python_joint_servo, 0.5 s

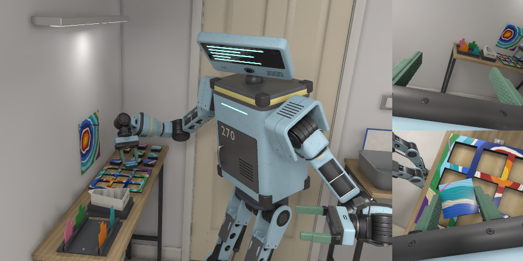R joints 18 46 11 90 84 -106 96, 375 -428 88, 3 62 -78, 100 -6 -1, 54. L joints -24 27 68 111 128 -83 117, 230 506 259, 77 -63 -7, -63 -78 5, 110. Torso joints 508. Base. Camera 919 1077 782, -49 -82 -31, -87 50 5
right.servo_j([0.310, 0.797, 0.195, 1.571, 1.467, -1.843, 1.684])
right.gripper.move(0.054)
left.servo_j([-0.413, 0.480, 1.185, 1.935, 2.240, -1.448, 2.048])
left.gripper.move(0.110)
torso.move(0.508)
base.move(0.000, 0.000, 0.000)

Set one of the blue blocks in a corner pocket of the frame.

right.servo_j([0.566, 0.915, -0.257, 1.474, 1.629, -1.829, 1.466])
right.gripper.move(0.044)
left.servo_j([-0.414, 0.480, 1.184, 1.934, 2.239, -1.448, 2.048])
